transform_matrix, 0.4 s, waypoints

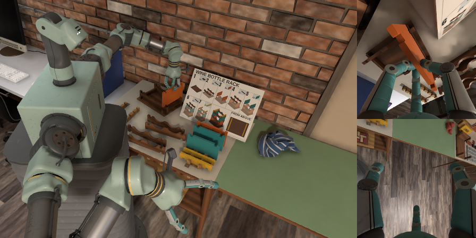R 408 -306 397, 61 26 -75, 56 -81 18, 142, tips 0 -82 147, 71 41 147, -71 41 147. L 393 601 157, 0 1 -100, 71 -71 -1, 5, tips 0 17 146, 6 -5 143, -6 -5 143. Base. Camera 323 -710 1020, 7 76 -64, 100 -4 6
right matrix: 0.556 0.564 0.610 0.408 0.531 -0.806 0.262 -0.306 0.640 0.178 -0.748 0.397; gripper: 0.142; thumb: 0.000 -0.082 0.147; index: 0.071 0.041 0.147; middle: -0.071 0.041 0.147
left matrix: 0.707 0.707 -0.004 0.393 0.707 -0.707 0.009 0.601 0.003 -0.009 -1.000 0.157; gripper: 0.005; thumb: 0.000 0.017 0.146; index: 0.006 -0.005 0.143; middle: -0.006 -0.005 0.143
base: 0.000 0.000 0.000

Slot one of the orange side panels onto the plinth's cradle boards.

right matrix: 0.555 0.564 0.611 0.408 0.530 -0.806 0.262 -0.306 0.641 0.178 -0.747 0.397
left matrix: 0.707 0.707 -0.004 0.393 0.707 -0.707 0.009 0.601 0.004 -0.009 -1.000 0.145; gripper: 0.015; thumb: 0.000 -0.015 0.124; index: -0.002 0.016 0.132; middle: 0.001 0.015 0.133
